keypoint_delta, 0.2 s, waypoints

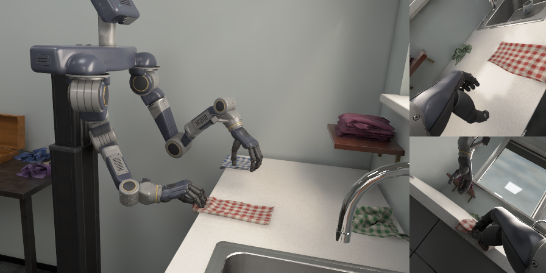R 9 528 1121, 77 63 7, 63 -77 6, 0, tips 16 44 124, 21 57 127, 4 59 125, -12 53 121, -27 52 110. L 165 440 1275, 0 100 0, -77 0 64, 65, tips 15 -7 125, 21 -86 125, 4 -86 125, -13 -87 122, -28 -89 109. Base. Camera 1442, 1 25 97, 100 -5 0

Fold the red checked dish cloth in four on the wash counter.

R502503499498502499498502499t505537477i498474488m501490495r501496498l500500500 L500500500503500496497500502t500499500i500500500m500500500r500500500l500500500 B500500500
